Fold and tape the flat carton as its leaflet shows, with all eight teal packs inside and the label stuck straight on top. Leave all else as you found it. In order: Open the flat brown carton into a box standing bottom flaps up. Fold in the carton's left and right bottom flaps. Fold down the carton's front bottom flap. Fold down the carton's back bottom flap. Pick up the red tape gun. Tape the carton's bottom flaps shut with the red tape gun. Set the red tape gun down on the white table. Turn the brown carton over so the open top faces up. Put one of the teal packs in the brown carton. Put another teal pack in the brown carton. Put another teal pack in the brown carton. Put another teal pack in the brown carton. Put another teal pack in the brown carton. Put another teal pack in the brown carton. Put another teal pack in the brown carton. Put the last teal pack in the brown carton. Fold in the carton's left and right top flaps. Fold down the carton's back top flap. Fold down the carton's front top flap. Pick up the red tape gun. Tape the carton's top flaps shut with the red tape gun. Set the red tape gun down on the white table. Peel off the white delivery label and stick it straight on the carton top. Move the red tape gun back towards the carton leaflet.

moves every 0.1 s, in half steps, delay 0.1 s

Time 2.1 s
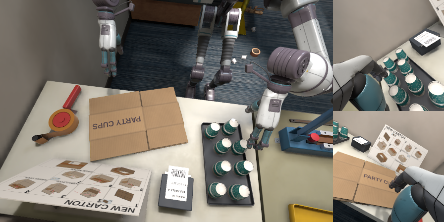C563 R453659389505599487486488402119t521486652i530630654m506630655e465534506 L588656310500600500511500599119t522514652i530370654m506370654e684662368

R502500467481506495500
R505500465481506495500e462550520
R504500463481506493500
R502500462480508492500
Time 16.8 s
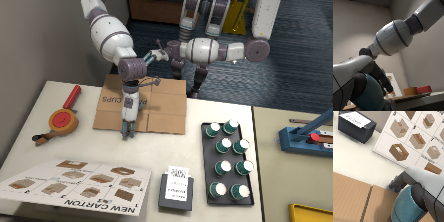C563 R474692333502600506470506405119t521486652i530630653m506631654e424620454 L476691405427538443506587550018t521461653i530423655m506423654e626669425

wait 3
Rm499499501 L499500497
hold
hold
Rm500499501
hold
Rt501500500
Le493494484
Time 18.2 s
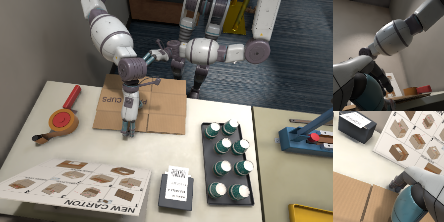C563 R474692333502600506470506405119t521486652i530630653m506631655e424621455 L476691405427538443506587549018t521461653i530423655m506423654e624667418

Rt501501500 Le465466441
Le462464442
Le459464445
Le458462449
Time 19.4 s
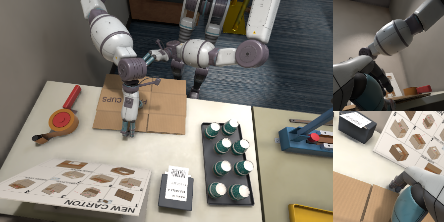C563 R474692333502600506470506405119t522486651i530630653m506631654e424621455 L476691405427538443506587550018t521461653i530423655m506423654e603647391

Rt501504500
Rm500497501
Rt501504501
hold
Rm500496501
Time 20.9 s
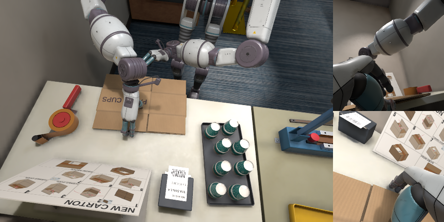C563 R474692333502600506470506405119t522489651i530630653m506630655e424621455 L475691404428538442506587550018t521461653i530423655m506423654e603648392

Rm500496500 L470498452501490498500e485504505
L492498467
Rt500503501 L500494478
L500488485t497498500
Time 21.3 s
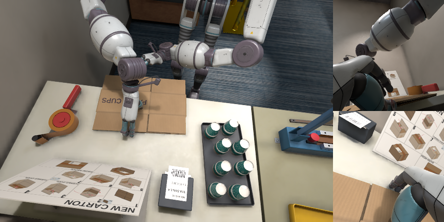C563 R474692333502600506470506405119t523491652i530630653m506629655e424621455 L469690396432539438503586550020t524463653i530423655m506423654e601650394

L501480487
L501472487t495494499
L500464483t494492498e505480481
Rm500497501 L500460478t494491498e502478477
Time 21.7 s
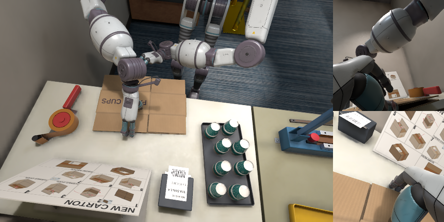C563 R474692333502600507470507405117t523492653i530630653m506630654e424620454 L469686395432539438503586551024t525467655i530423655m506423654e602649393

Rt499500500 L498460473497500501500t493489497e505478476
Rt499499499 L499468474t493488497e507482481
L500472472t492487497e505482483
L500474483t491488497
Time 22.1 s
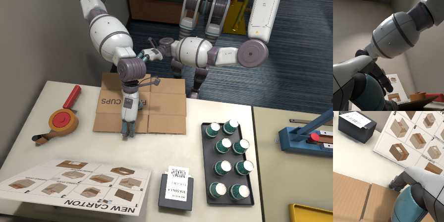C563 R474692333503600507470508405117t523493653i530630653m506631655e424620454 L469678393432539438503586551022t525465654i530423655m506423654e603645389

L503478510t491490497
L503494536
Rm499496500 L505526553e486526525
Rt499500500 L504556551t501500500e482532534
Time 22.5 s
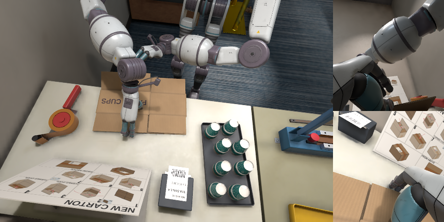C563 R474692332502600507470507405119t522491652i530630653m506630654e424620454 L469674394432539438503586550013t516456652i530423655m506423654e603645389

Rt499499500 L501574530t505506502e486532535
Rt499499500 L500566511t505507502e491522529
Rt499500500 L500538500
L500510500t502503501
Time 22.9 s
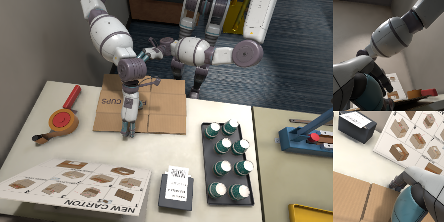C563 R474692332502600507470507405118t522491652i530630653m506630654e424620454 L470687401432538437503587550015t520458653i530423655m506423654e600651396

Rm500497501
hold
hold
hold
hold
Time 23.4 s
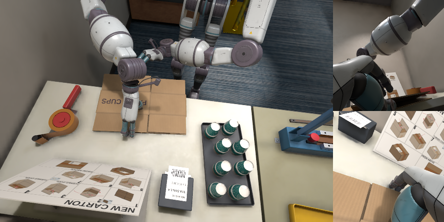C563 R474692333502600507470507405118t522491652i530630653m506630654e424620454 L470688402432538437503587550018t522461654i530423655m506423654e600651396

Rm499497502
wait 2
Rt500500501
hold
Rm500498500
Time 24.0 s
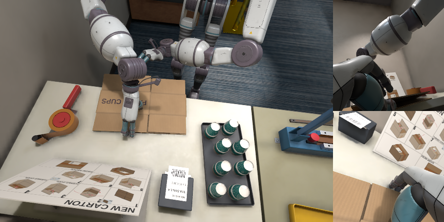C563 R474692333502600506470506405118t522492652i530630653m506630655e424620454 L470688402432538437503587550018t522461654i530423655m506423654e600651396

L506502479503498499500
Rt500500499 L520504450507496498500
L540504432509496499500e546480471
L559500433509498499500t500498500e561472466
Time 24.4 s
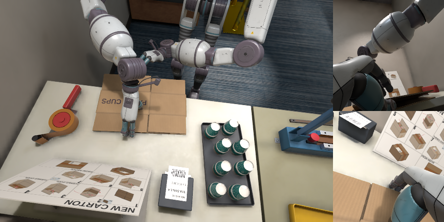C563 R474692333502600506470507405117t522492653i530630653m506630655e424620454 L471689397433540437503586552018t522461654i530423655m506423654e603650395

L557498443511498500500t500495500i500504500m500503500e562472468
L542498448511500500500t500499500i500505500m500505500
L522490459515500500500i500505500
Rm499498501 L509474471524500499500i500505500m500505500
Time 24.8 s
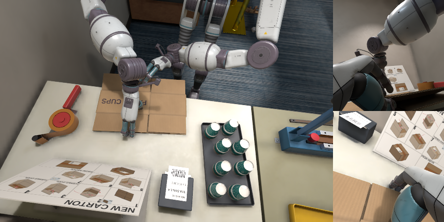C563 R474692333502600506470507405118t522491652i530630653m506630654e424620454 L482689385434545440502581558014t522460654i530426655m506425654e615645388

L503462475530498499500i500505500m500505500e528474477
L500460472530500499500i500505500m500505500e525470475
Rm499498500 L498462467526500499500t499495499i500506500m500505500e520468476
Rt499502502 L498468461520500499500t500491499i500501500m500500499e518470477
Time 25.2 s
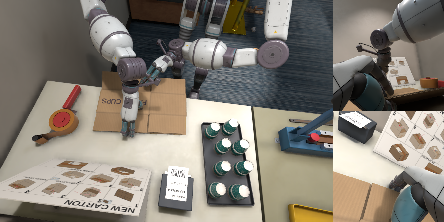C563 R474692333503600507470508405118t523492652i530630653m506631655e424620454 L483683380434556449503569572014t522466655i530431655m506431654e621640384

R496502505t499507503i500496501m500499500 L499484476503500499500t500482496i500504498m500501499
R495480502t499506501i500493501 L499504502480498501500t501470492i500509495m500503498
R492460499i500494501m500498500 L499526525465498501500t502462487i499515492m500507496
R489446500t498503501i500495502m500494501 L500538534459498501500i499512494m500507497e466532527
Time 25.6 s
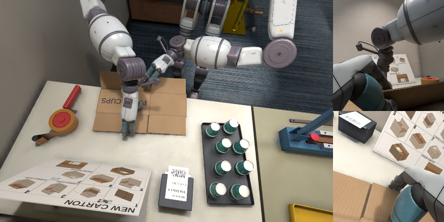C563 R474690333503600508470509405113t523497654i530628654m506634654e424620454 L483680377434557451503567575003t523459653i530438653m506434653e622638382

R493458502t499514502i499488504m500490501 L500534528468500500500i499514494
R497478501t500526502i499481504m500487501 L500518515m501507497
Rt501526501i499482503m500490501 L500510504496500500500
Rt501518499i500488501m500493501 Lt503475490
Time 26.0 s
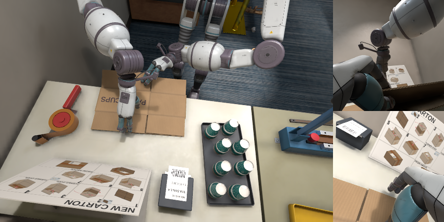C563 R472682332502600507470507405089t521511656i529616657m506624655e422616454 L483685382434546440503581559000t522455652i527438652m506435653e618642386

Rt500478497i501515496m500501499
Ri501515496m500500499
Ri501512497m500500499
R500502500t500493499i500503499m500500499 L501502503
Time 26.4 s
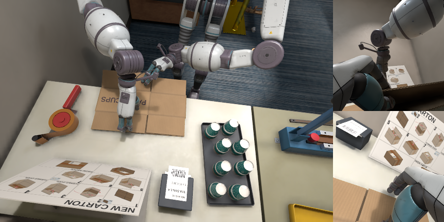C563 R472682332502600507470507405091t522507654i530618656m506620655e422616454 L483685382434545440502581558000t522455652i527438652m506435653e617643387

Rt500497500i500498500m500499500
R500502500 L501502503
hold
hold
R481470510487502506500t500502500i500499500m500498500
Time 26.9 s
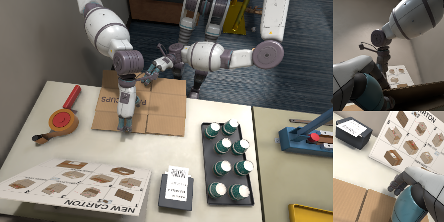C563 R472682332502600507470507405100t522498653i530618655m506618655e422616454 L484685382434545440502581558000t522455652i527438652m506435653e617643387

R464440520474502511500t500505500i500496500m500495500e460482553
R455430543466502515500t500508500i500493500m500492500e449478577
R462446565466502515500t500510500i500490500m500490500
R470470583466504515500t500511500i500489500m500489500
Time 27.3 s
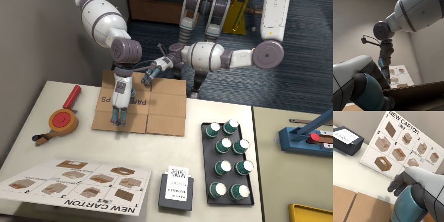C563 R466672336496600492469491405091t522503653i530614655m506614655e415614463 L484685382434545440502581558000t522455652i527438652m506435653e617643387

R477486592466504515500t500510500i500490500m500489500
R484500597466502515500t499510500i500490500m500489500e473506612
R487504598466502515500t499509500i500490500m500489500e479504610
R488508601466502515500t500509500i500489500m500489500e484504606
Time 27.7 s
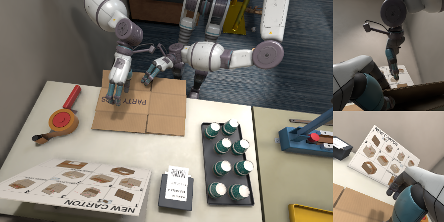C563 R460668353485594468469465411065t522515654i530601655m506600655e407614486 L484685382434545440502581558000t522455652i527438652m506435653e617643387

R487510600466504515500t500509500i500489500m500489500e490502603 Lt504475490i502515493
R487508598466504515500t500509500i500489500m500489500
R487506598466502515500t500510500i500489500m500489500
R487512600468502515500t500510500i500493500m500494500 Li498513494m500507496
